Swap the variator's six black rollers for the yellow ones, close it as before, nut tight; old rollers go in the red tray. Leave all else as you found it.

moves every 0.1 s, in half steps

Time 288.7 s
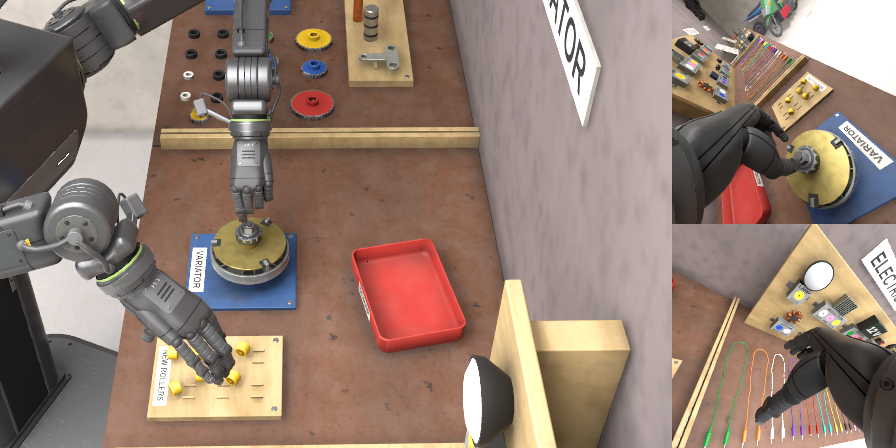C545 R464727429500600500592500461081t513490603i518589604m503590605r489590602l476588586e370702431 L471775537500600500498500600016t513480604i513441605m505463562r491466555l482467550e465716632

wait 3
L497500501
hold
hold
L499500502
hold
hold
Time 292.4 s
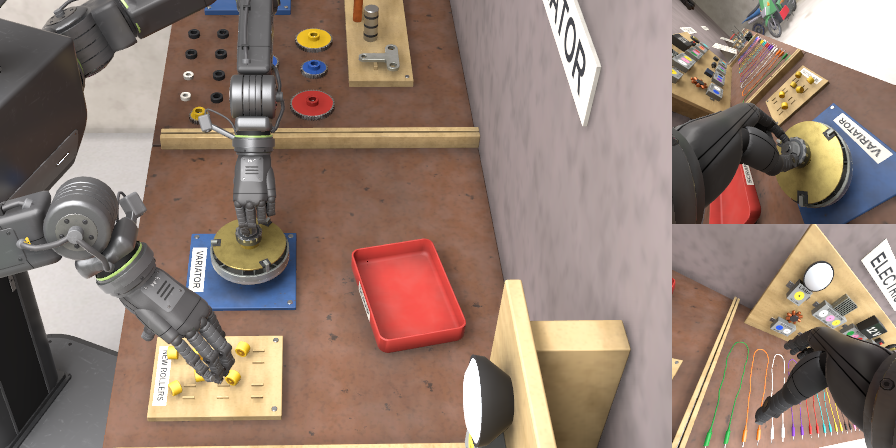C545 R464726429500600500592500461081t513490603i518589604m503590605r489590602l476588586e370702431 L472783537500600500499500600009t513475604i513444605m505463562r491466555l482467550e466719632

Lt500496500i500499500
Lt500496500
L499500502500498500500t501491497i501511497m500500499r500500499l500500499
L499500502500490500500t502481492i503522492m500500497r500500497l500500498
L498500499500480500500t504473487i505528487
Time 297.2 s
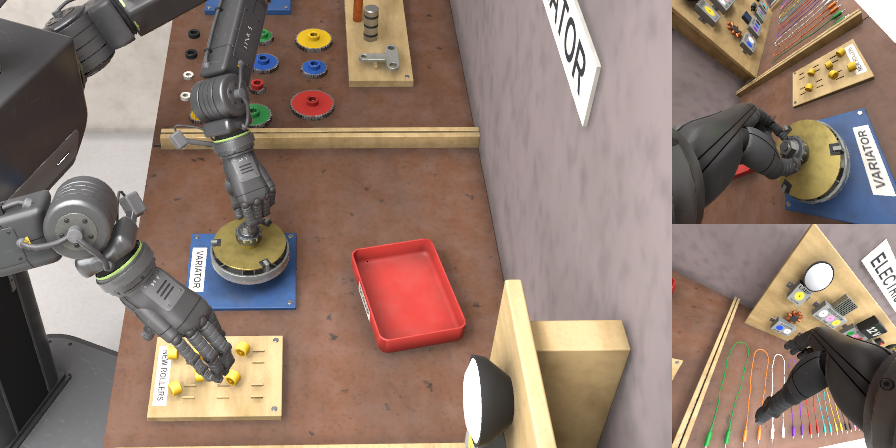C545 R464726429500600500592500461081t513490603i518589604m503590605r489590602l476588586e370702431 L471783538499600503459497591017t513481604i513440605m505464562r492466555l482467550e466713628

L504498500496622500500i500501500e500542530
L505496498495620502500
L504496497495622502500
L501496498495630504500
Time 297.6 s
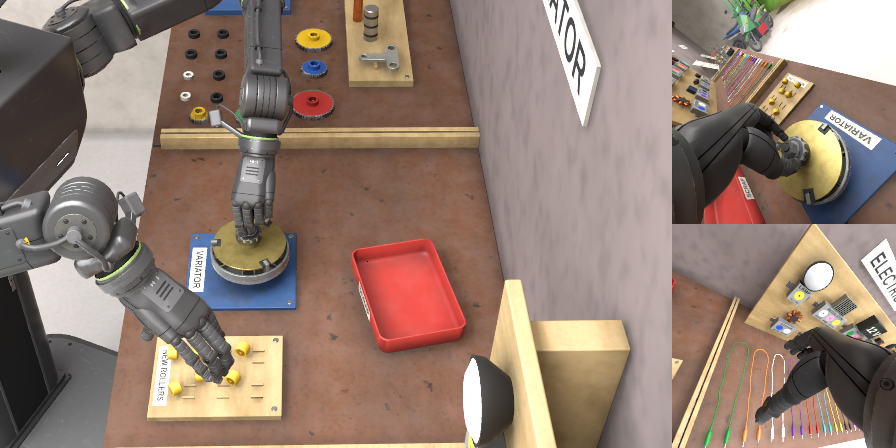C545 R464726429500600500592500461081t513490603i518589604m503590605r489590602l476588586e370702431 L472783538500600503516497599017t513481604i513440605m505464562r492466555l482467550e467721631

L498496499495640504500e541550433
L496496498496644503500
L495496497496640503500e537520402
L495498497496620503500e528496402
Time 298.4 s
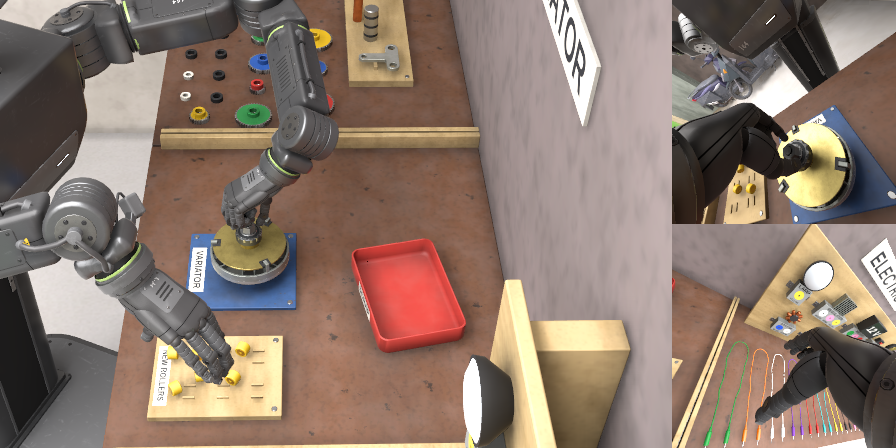C545 R464726429500600500592500461081t513490603i518589604m503590605r489590602l476588586e370702431 L472783537500600500598500521017t513481604i513440605m505464562r492466555l482467550e476725609

L499500502500502500500
hold
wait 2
L502502501499492497500t500496500i500502500
L502504501499484497500t500495500i500503500
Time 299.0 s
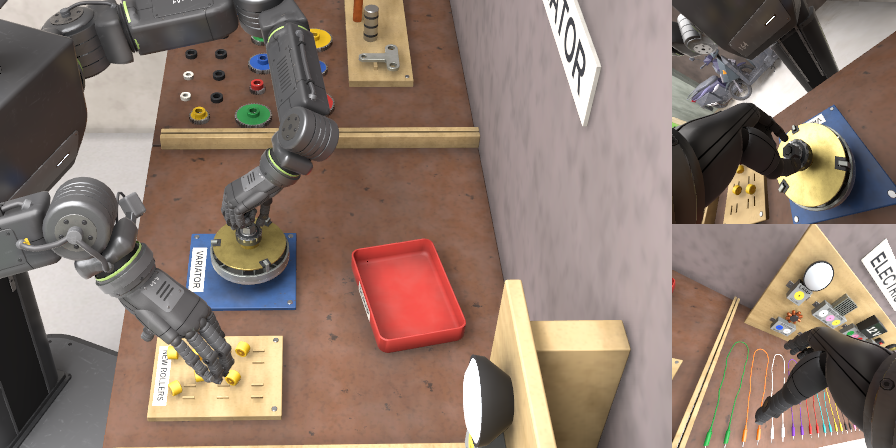C545 R464726429500600500592500461081t513490603i518589604m503590605r489590602l476588586e370702431 L472783537500600500598500521016t513480604i513441605m505464562r492466555l482467550e476725609

L502504501i500504500
Lt499496500
Lt499496500i499504500
L499500502500498500500t500496500i500504500
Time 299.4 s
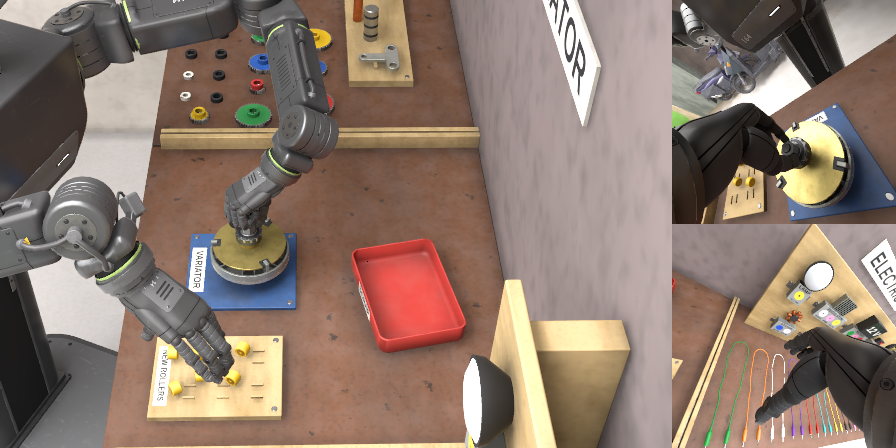C545 R464726429500600500592500461081t513490603i518589604m503590605r489590602l476588586e370702431 L472784537500600500596500527008t513475605i513445605m505464562r492466555l482467550e476726610

Lt500501500i500504500
L499500502500496500500t500497499
L499500502500476500500t500491497i501508497m500500498r500500499l500500499e496494516
L499500502500452500500t501485495i502513495m500500497r500500497l500500498
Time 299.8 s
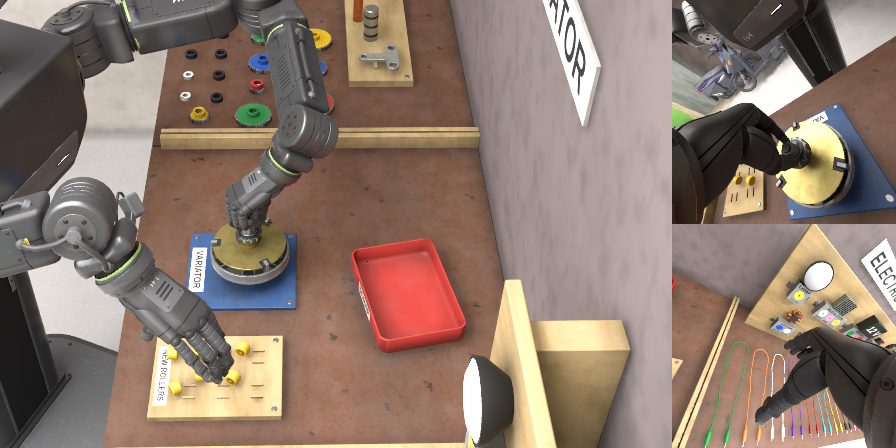C545 R464726429500600500592500461081t513490603i518589604m503590605r489590602l476588586e370702431 L472784537500600500595500531007t513474604i513447605m505464562r492466555l482467550e475726611

L499498502498416499500t501485495i502513495e480482562
L499498502498386499500t502486496m500500497l501500498
L499498502498366499500r500500498l501499498
L499498502497358501500m500500497r500500498
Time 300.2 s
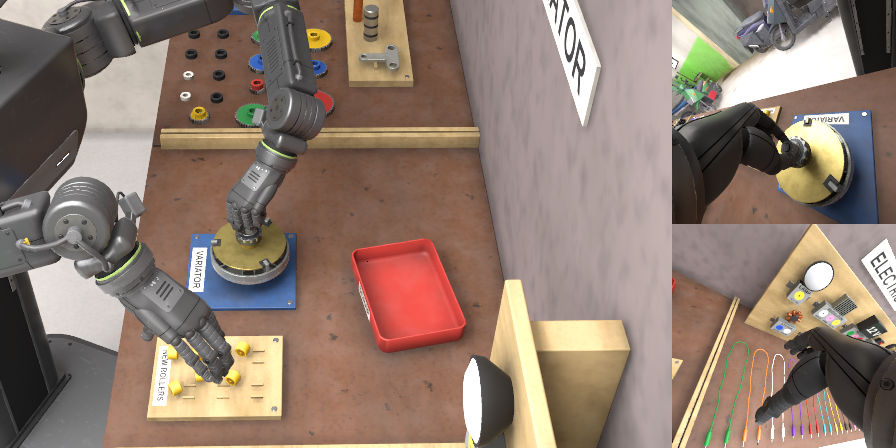C545 R464726429500600500592500461081t513490603i518589604m503590605r489590602l476588586e370702431 L472784537501600501564498577005t512473604i513446605m505464558r492466552l483467547e471722622

L499498502497368501500r500500498l500500498
L499498502496380500500e466434525
L497498501497390501500m500500497r499500498l500500498e477452513
L496498500497392501500e493492510
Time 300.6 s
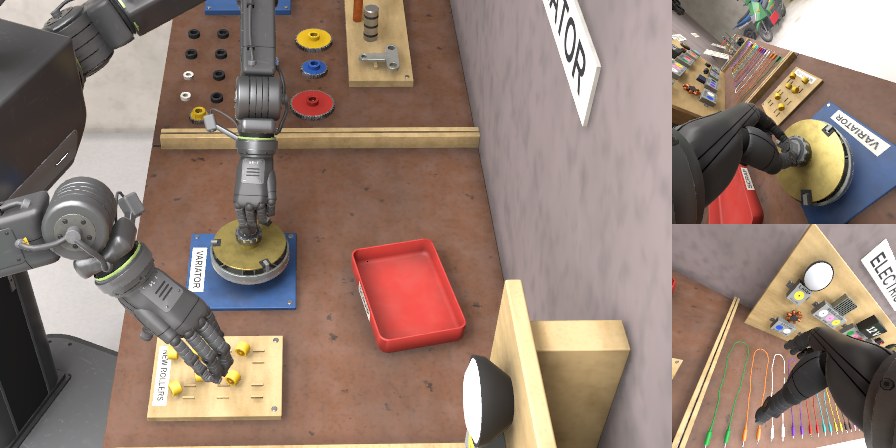C545 R464726429500600500592500461081t513490603i518589604m503590605r489590602l476588586e370702431 L472784537501600502499498600005t513472604i513446605m505464556r492466550l482467545e466713629

L497498501497390501500e508524502
L500498500496380498500m500499499r500499498l500499499
L502498501496368495500
L501498498496360495500e533478402
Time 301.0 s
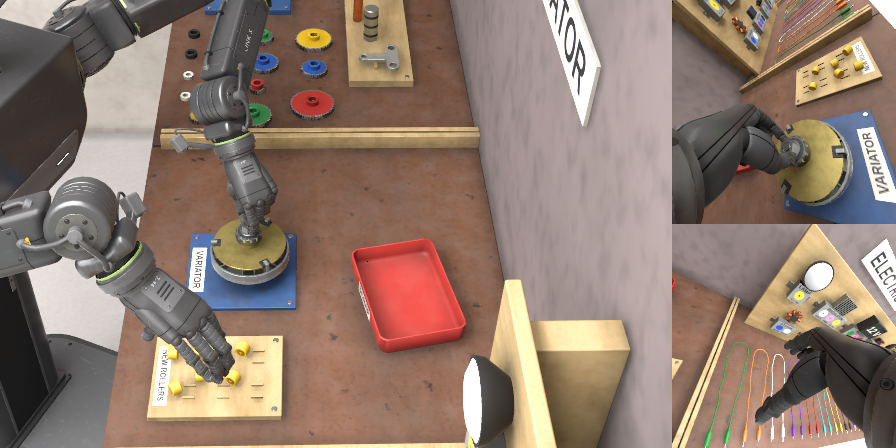C545 R464726429500600500592500461081t513490603i518589604m503590605r489590602l476588586e370702431 L472784537499600502447498584005t512472604i513446605m505463553r492465548l482466544e468716627

L501498498497354496500e520432358
L500498500499354497500e494394326
L502498501502352496500e465376308
L501498503502352496500e438380307
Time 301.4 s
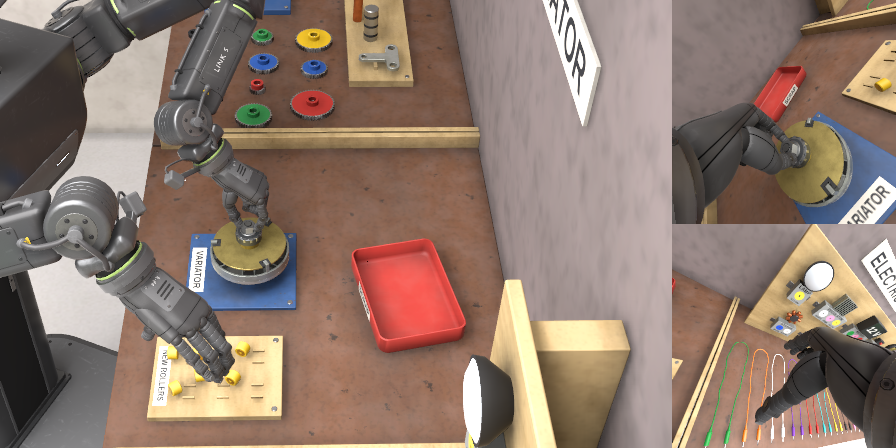C545 R464726429500600500592500461081t513490603i518589604m503590605r489590602l476588586e370702431 L472784537498600499401498510006t511473604i513446605m505463553r492465547l482466543e468702603

L502498505503350495500e425404323
L502498505502350496500e425434344
L502498505504350497500e440468372
L501498503501366498500e454486400
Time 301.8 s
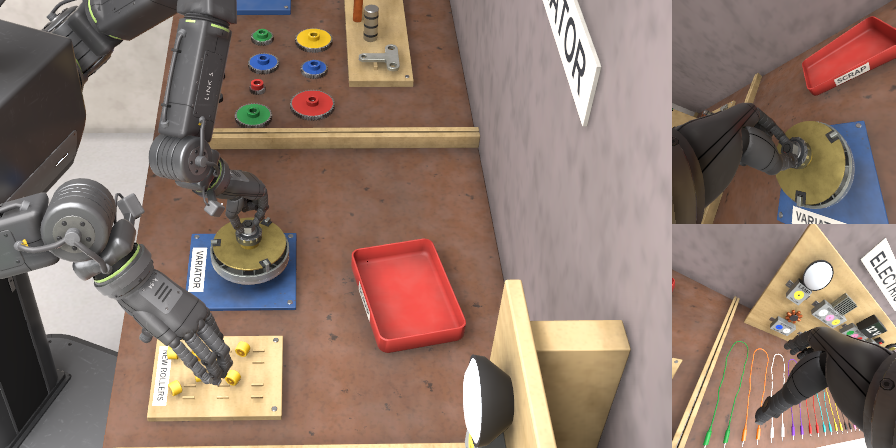C545 R464726428500600500592500461081t513490603i518589604m503590605r489590602l476588586e370702431 L472783537500600499425500433006t512474604i513448604m505463553r492465547l482466543e457689577

L499498502501388498500t504485495i502511497m500500499r500499499l500499499
L497498501500424500500e488508459
L496498503502456501500
hold
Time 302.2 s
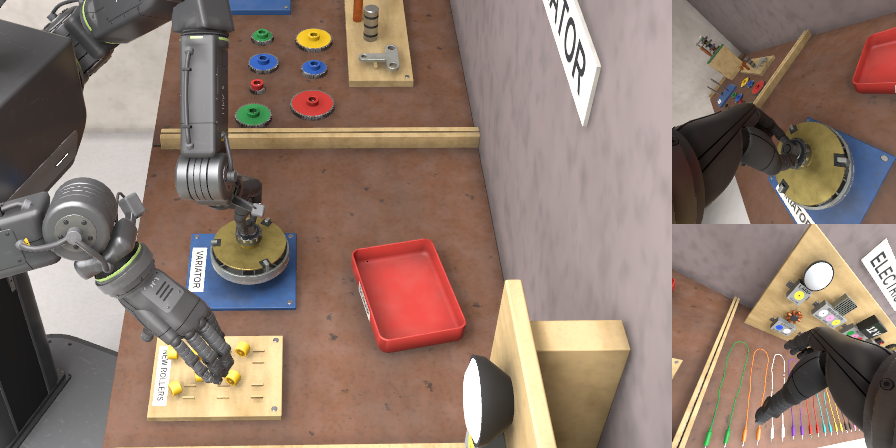C545 R464726429500600500592500461081t513490603i518589604m503590605r489590602l476588586e370702431 L472783537501600500467500406006t511474604i513448605m505463552r492464547l482465542e454689569

hold
hold
hold
L499498502t503489497i501508498
L499496502499502502500t501497499i500502499
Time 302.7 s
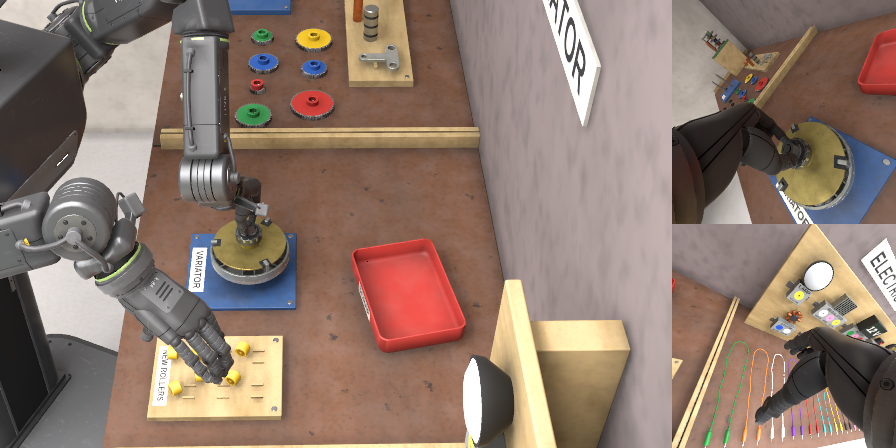C545 R464726429500600500592500461081t513490603i518589604m503590605r489590602l476588586e370702431 L472783537501600500470500405007t512474604i513447605m505463552r492464547l482465542e454689569

L499496502499510502500t500501500i500499500
L498496504499522502500t500501500i500499500
L498496504500540500500t500502500i500498500
L496496503500558500500t500502500i500497500
